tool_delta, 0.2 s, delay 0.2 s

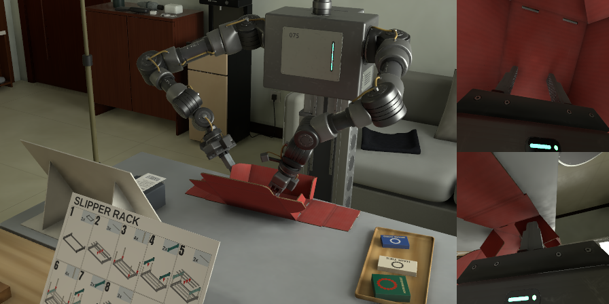R 24 872 1899, 52 75 -40, 60 0 80, 0. L 144 907 1751, -37 91 18, 44 0 90, 60. Base. Camera 1684, 0 39 92, 100 -1 0

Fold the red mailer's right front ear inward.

R450488540485503483501 L496500510500500500501 B500500500
